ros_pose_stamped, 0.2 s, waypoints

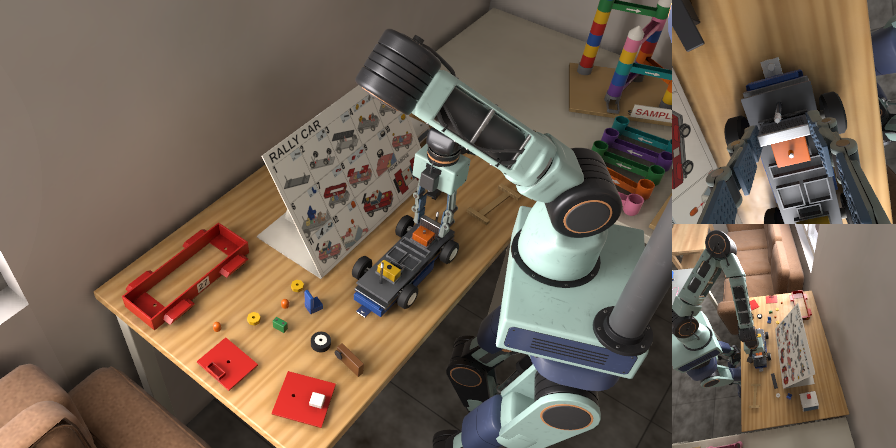R 260 -187 85, 0 0 -100, -92 40 0, 51. Base. Camera 192 845 1138, 18 -66 -73, -96 -28 1
pose: {position: {x: 0.2601, y: -0.1867, z: 0.0846}, orientation: {x: -0.550, y: 0.835, z: -0.001, w: 0.002}}
gripper: {position: 0.0508}
base: {forward: 0.0000, left: 0.0000, turn_left: 0.000}

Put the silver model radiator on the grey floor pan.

pose: {position: {x: 0.2599, y: -0.1871, z: 0.0783}, orientation: {x: -0.550, y: 0.835, z: -0.002, w: 0.001}}
gripper: {position: 0.0450}
